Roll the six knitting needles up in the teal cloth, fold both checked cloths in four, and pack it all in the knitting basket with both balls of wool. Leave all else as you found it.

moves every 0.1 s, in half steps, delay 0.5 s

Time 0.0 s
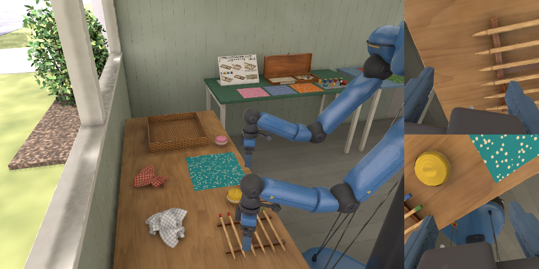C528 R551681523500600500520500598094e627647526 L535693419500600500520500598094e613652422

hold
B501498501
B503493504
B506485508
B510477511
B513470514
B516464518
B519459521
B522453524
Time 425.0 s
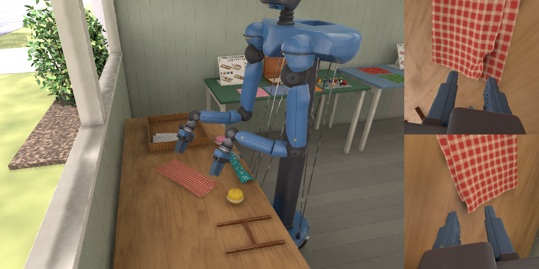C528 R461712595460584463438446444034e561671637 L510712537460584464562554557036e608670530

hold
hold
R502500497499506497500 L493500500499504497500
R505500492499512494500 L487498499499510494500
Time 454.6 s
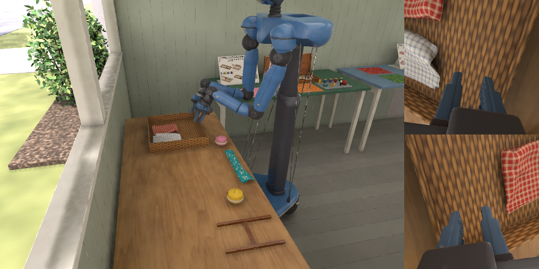C528 R480701706461589477412456482026e580671726 L487701672456590496588544518026e580667635

R522488474495526490504 L538486427500498488503
R523488472495526490500 L542486424498498489500
R526492471495526490505 L543488423498498489504
R524494470495526490500 L540494426500498488500
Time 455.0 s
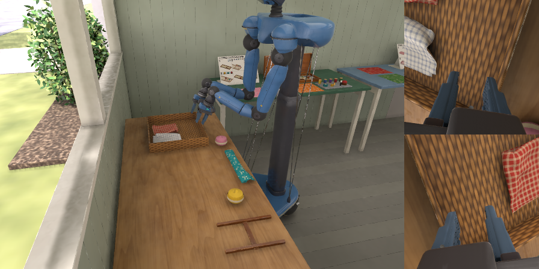C528 R483699703461590479409459491041e580671726 L492699664459591496589541519038e583668632

R522496469493526488505 L539498428500498488503
R523498467495526490500 L538498430499498490500
R526500464497526491505 L538500434501500491504
R529502459497528491500 L541504433501500491500
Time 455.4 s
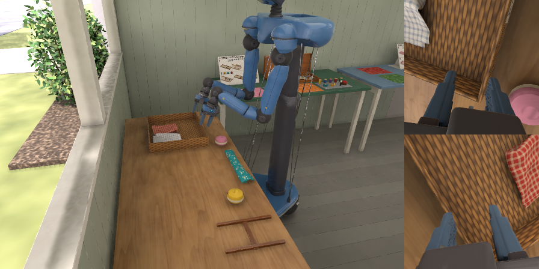C528 R487697697465592483406466511050e580671726 L501696648467594495592533520045e589670627

R530502457495528490505 L542506432501500491503
R533502457495528490500 L540506431501500491500
R533504452495528490505 L540506431499500490503
R534504451495528490500 L542508432499500490500
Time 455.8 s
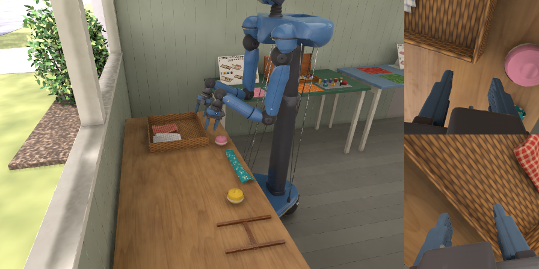C528 R493696690469594486409474531060e580671726 L509695632475597495594526521052e596671623

R535504449497528491505 L541510433500498493503
R537504450498528489500 L538508437500498493500
R535504449496530488505 L539510439501500491503
R535504449495530490500 L534512443500500493500
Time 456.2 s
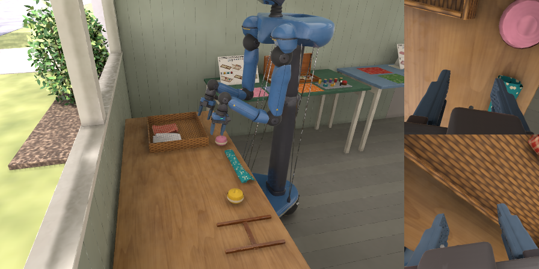C528 R500697680473596490416482552070e578671725 L519696617481598497596519521058e602671621

R534506451495528490504 L532512447500500493503
R534510451498528489500 L531514448500500493500
R537516450500530488503 L530520450500500493500
R539520447500534488500 L530528453500500493500
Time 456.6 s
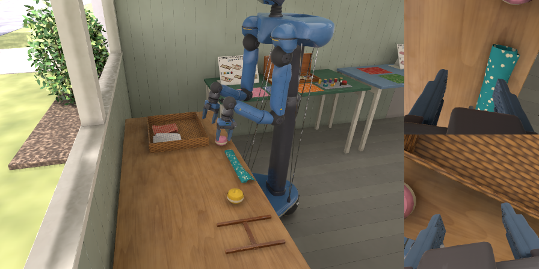C528 R508698669479597493429490569080e576671722 L528698602487599498597513522064e606671622

R539524444500534488504 L529532455500500493505
R537526446499532490500 L527532458500500493500
R533526452499528490503 L524530463502500494500
R527520462499522490500 L518524471500500496500
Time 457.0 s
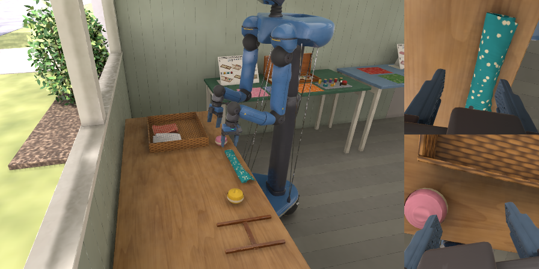C528 R516700658485599495446496584087e573671718 L535702590492600499597508521067e607671622

R520514473499516494500 L513516480
R511508486499508497500 L507508490
L502502497498500499503
hold
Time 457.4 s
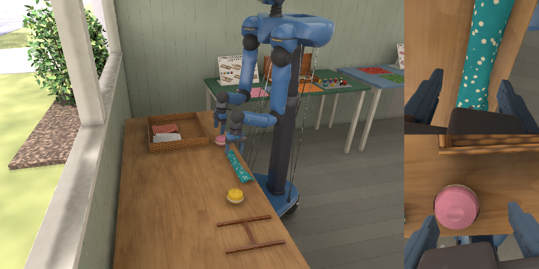C528 R524706646492600499469499595094e571670711 L541709581498600500598502521072e607671623

hold
hold
hold
hold
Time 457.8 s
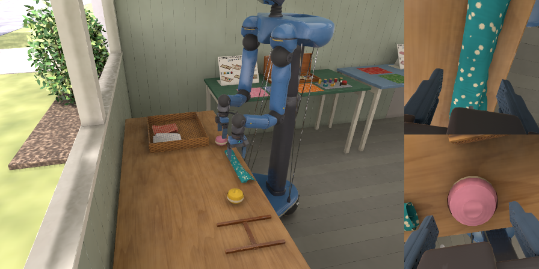C528 R528709640496600500478500598094e570669708 L544712577499600500598501521072e607671623

hold
hold
R499500502 L499500502
hold
R499498502
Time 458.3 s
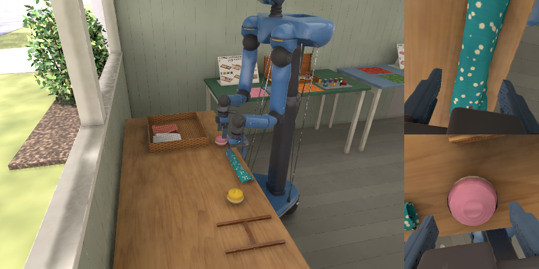C528 R528709641496600499478500598094e570669708 L544712577500600500598500521075e607671623

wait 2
R500512500501502498500 L503508502501500498497
R499524502500502496500 L505518503
R497530501500500496500 L505526503
R497534501500500496500 L505528503
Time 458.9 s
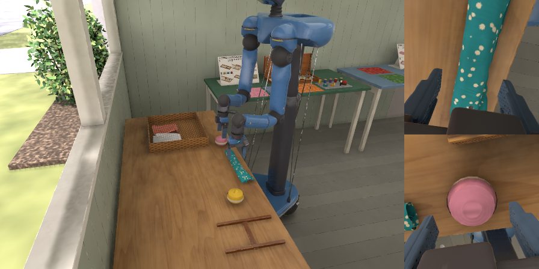C528 R527708641496600499478500598094e570669708 L544712577500600500598500521075e607671623

R497536501 L503528502
R500534500 L502528501502498501497
R500532500 L502528501
R500530500 L500526500500500500500
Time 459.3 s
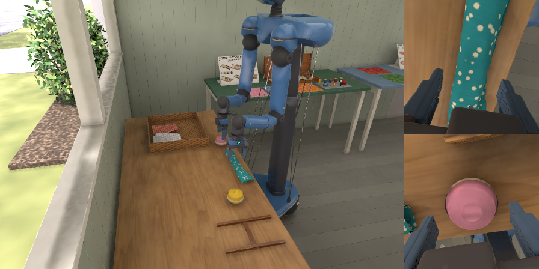C528 R527712641498600500479500598094e569669708 L544715577500600500598500521072e607671623

R502526501 L500520500
R502518501 L500514500
R500510500
L500502500
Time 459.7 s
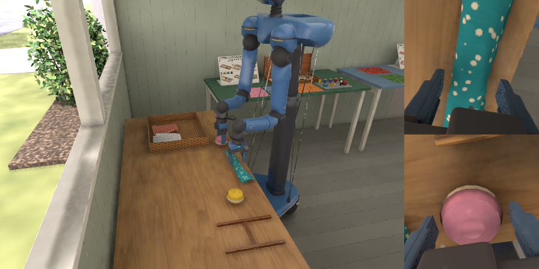C528 R527720641500600500479500598094e569669708 L545721578500600501598500522069e609671624

hold
hold
R500498500500500500497 L500498500500500500497
R500498500500500500496 L500498500500500500496
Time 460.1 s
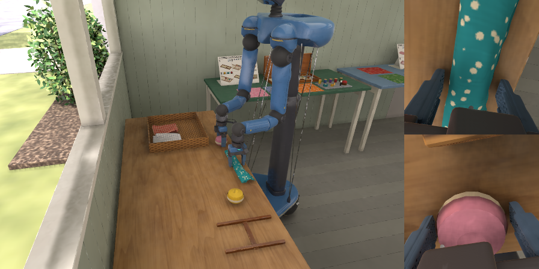C528 R527725641500600500479500598094e570669709 L545726578500600501598499522069e609671625

hold
R502500501500500500497
hold
R500500500500500500497
hold
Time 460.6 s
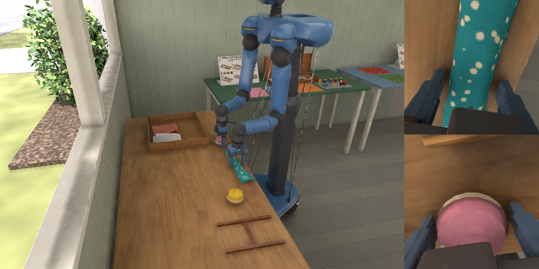C528 R527725641500600500479500598094e570669709 L545726578500600501598500522069e609671625

R500500500500500500497
L500500500500500500497
R500500500500500500497
L500500500500500500497
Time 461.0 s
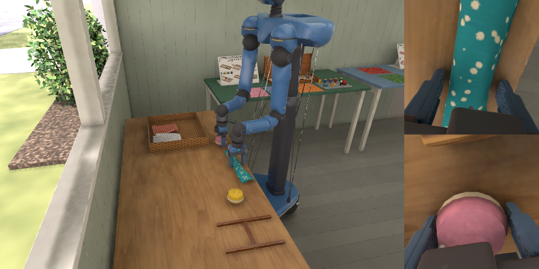C528 R527725641500600500479500598084e570669709 L545726578500600501598500522069e609671625

R500500500500500500497
L500500500500500500497
hold
R500500500500500500497 L502500501500500500497
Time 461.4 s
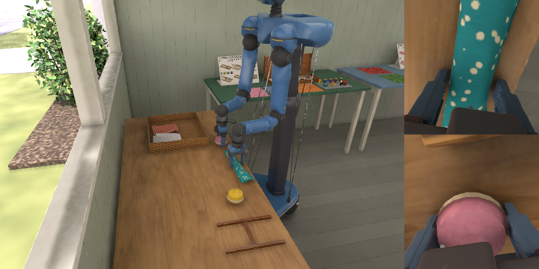C528 R527725641500600500479500598079e570669709 L545726578500600501598500522062e609671625

hold
L500498500500500500497
R500500500500500500497
L500500500500500500497
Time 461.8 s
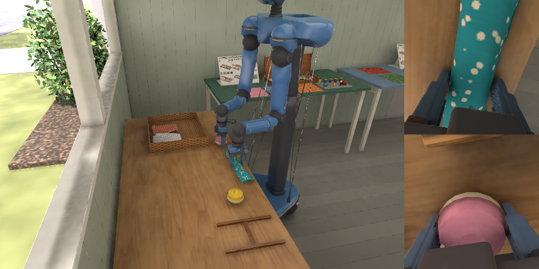C528 R527725641500600500479500598076e570669709 L545726578500600501598500522056e609671625

hold
R500500500500500500497 L500500500500500500497
hold
L500500500500500500497
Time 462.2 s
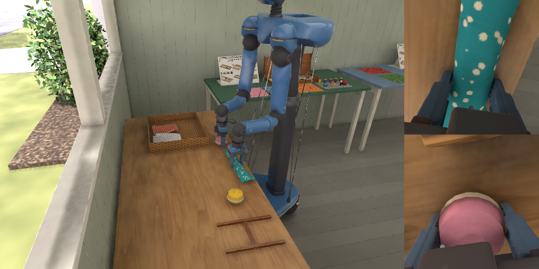C528 R527725641500600500479500598073e570669709 L545726578500600501598500522050e609671625

R500500500500500500497
L500500500500500500497
hold
L500500500500500500497
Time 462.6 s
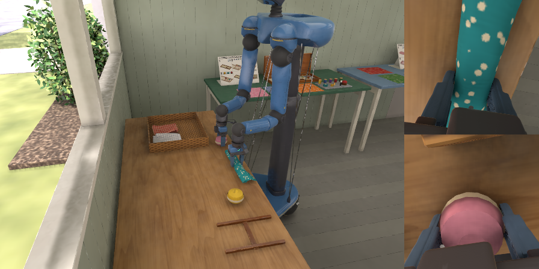C528 R527725641500600500479500598071e570669709 L545726578500600501598500522044e609671625

R500500500500500500497
R500500500500500500496 L502500501500500500497
R500500500502500501508
R500500500502500501508
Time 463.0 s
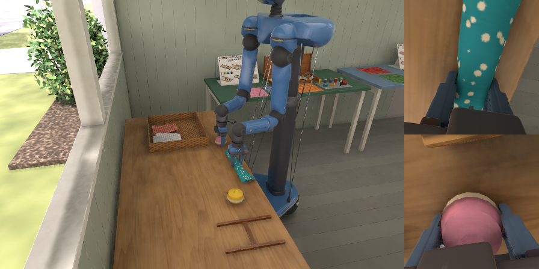C528 R527725641500600500479500598068e570669709 L545726578500600501598500522038e609671625

hold
hold
hold
R500500500500500500508
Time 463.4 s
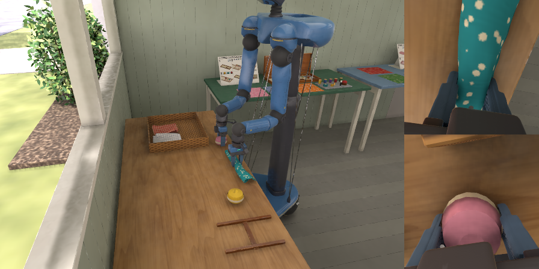C528 R527725641500600500479500598066e570669709 L545726578500600501598500522035e609671625

hold
hold
hold
hold
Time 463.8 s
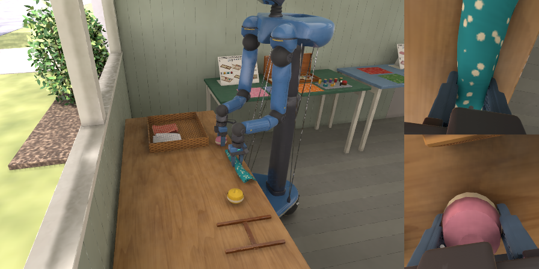C528 R527725641500600500479500598065e569669709 L545726578500600501598500522035e609671625

hold
hold
R500500500500500500508
hold
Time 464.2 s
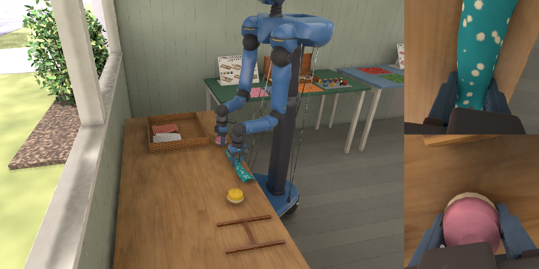C528 R527725641500600500479500598064e569669709 L545726578500600501598500522035e609671625

hold
hold
hold
hold
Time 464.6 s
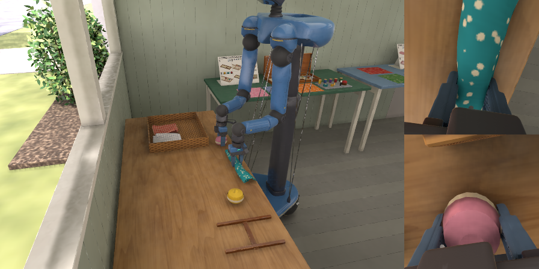C528 R527725641500600500479500598064e569669709 L545726578500600501598500522035e609671625

hold
hold
hold
L500502500500500500497
